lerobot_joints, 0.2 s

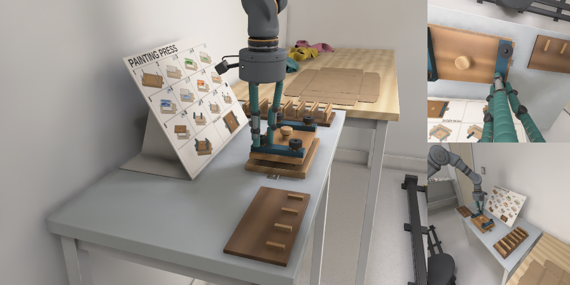R joints -6 26 43 92 -13 52 96, 604 -119 78, 0 0 -100, -78 63 0, 27. Torso joints 732. Base. Camera 386 721 416, 34 -86 -37, -93 -36 -2
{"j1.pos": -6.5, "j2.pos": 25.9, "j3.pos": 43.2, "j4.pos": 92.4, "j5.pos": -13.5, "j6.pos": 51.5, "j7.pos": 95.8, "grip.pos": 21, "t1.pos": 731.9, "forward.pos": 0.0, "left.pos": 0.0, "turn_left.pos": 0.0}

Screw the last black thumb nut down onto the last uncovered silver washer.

{"j1.pos": -6.4, "j2.pos": 25.8, "j3.pos": 43.1, "j4.pos": 92.4, "j5.pos": -13.5, "j6.pos": 51.5, "j7.pos": 94.8, "grip.pos": 33, "t1.pos": 731.9, "forward.pos": 0.0, "left.pos": -0.2, "turn_left.pos": 0.0}
